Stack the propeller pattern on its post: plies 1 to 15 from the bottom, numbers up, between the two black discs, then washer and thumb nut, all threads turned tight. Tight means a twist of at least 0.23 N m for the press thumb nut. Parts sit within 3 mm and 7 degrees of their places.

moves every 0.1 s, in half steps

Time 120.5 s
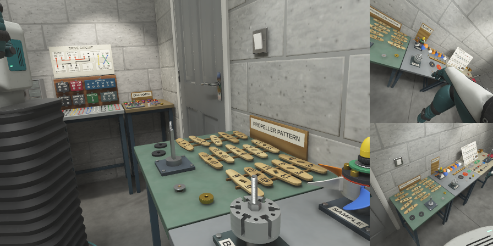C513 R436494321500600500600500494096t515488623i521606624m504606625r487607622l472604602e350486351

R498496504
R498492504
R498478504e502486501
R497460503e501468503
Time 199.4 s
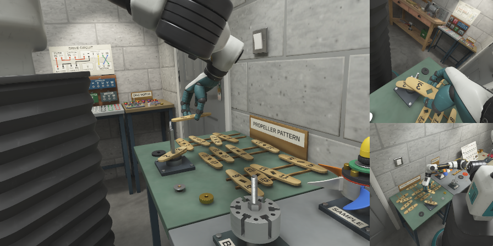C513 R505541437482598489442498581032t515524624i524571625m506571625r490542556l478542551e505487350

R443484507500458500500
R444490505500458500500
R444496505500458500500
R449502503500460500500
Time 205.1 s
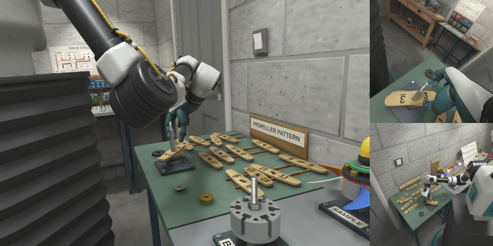C513 R490560446484598491446499584044t515518624i524576625m506576625r490540566l478539559e481515360

R508496518502542496500
R507496520502542496500
R507498520501542498500
R507498520501540498500
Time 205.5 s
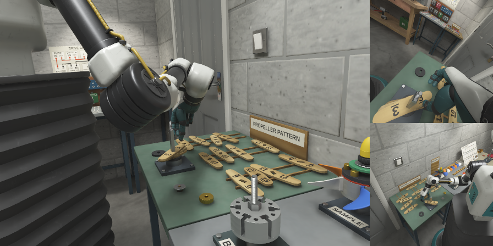C513 R492560450483598496471499596044t515518624i524576625m506576625r490540566l478539559e478516357

R509500521500542496500
R510502524500542496500
R511502526500542496500
R513502527499540497500
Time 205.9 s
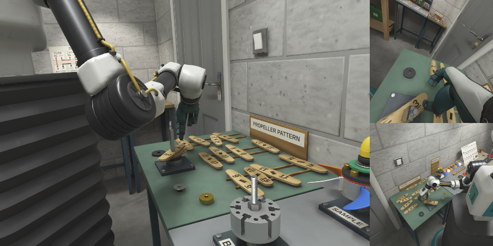C513 R495560454485599501499499600044t515518624i524576625m506576625r490540566l478539559e471520358

R514504530499542497500
R515506532500540496500
R513508536500542496500
R515508541500540496500
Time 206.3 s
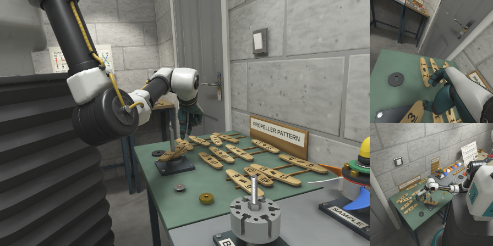C513 R498562461487599504527499596044t515518624i524576625m506576625r490540566l478539559e461525365

R518510544497542497500
R521514548497540497500
R521516552497542497500
R524518558497542497500
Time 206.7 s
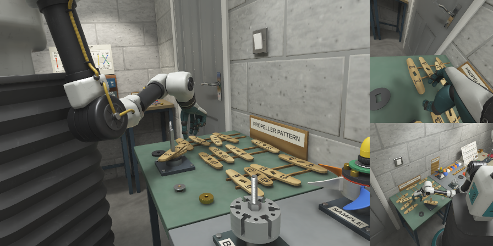C513 R502565470490599506552500585044t515518624i524576625m506576625r490540566l478539559e452528378

R527520561497542497500
R527524565497542497500
R528526568498542495500
R527528570499542497500
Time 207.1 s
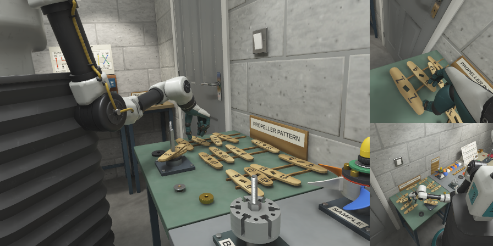C513 R508570483493600507574500567044t515518624i524576625m506576625r490540566l478539559e448527395

R527528570499540497500
R525526560499538497500
R516518544497530497500
R509512525499520497500
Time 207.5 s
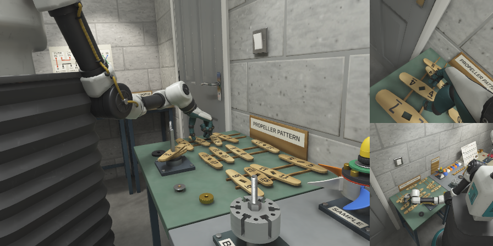C513 R512575494496600506587501548044t515518624i524576625m506576625r490540566l478539559e449522410

R502504512499510497500
hold
R498496499500502500500
hold
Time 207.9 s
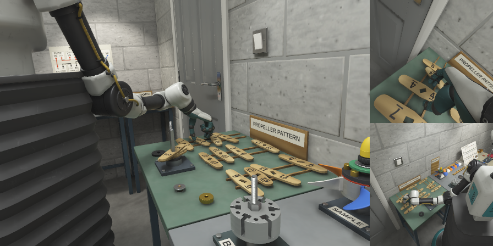C513 R513576495497600506589500546044t515518624i524576625m506576625r490540566l478539559e449521413

hold
hold
R499502497
R499508497
R499512497
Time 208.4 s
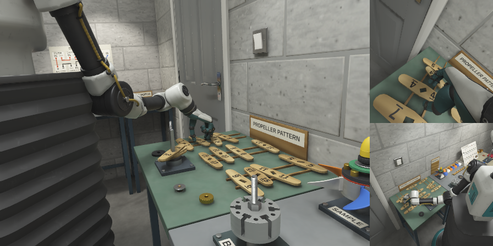C513 R513578494496600506589500546044t515518624i524576625m506576625r490540566l478539559e450521413

R498512499
R498508499
R498506499t500505500i500495500m500496500
R497502501
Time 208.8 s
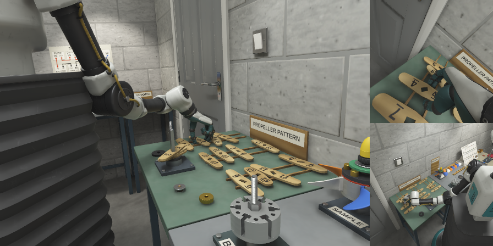C513 R513580494496600506589500546039t515520624i524574625m506574625r490540566l478539559e450521413

Rt500505500m500496500
Rt500504500i500496500m500496500
Rt500504500i500496500m500496500
Rt500499500i500501500m500496500
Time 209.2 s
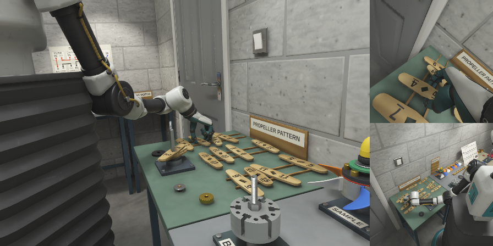C513 R513580495496600506589500546033t515522625i524570625m506570625r490540566l478539559e450521413

Rt500503499i500499500m500499500
Rt501511498i499495499m500497499r500500498l500500499
R496492494500496500500t502519496i499491498m500494498r500500497l501500497
R494482489500488500500t502520495i499491498m499492497
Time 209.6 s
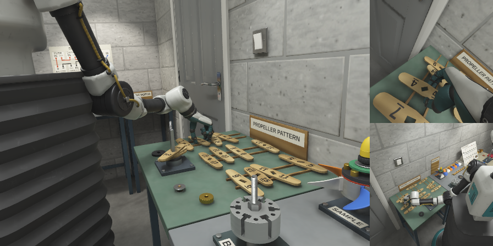C513 R513579494496600506588500547031t515524624i524570625m507570625r490540564l479539558e450521413

R487468479501478498500i499490498m499491497r500500497l501501497
R483454469501466498500i499489498r500500497l501500498
R478444460500460500500t501518495l500500498
R475440455500456500500r500500497l500500498
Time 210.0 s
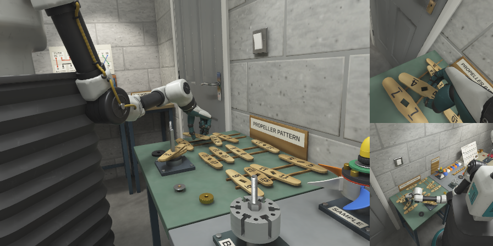C513 R510571488495600506576500565030t515525624i524570626m506569625r490540561l479540555e449524404

R474442454500456500500
R475444455500456500500r500501497l500501498
R477446458499458502500
R478448458499456502500
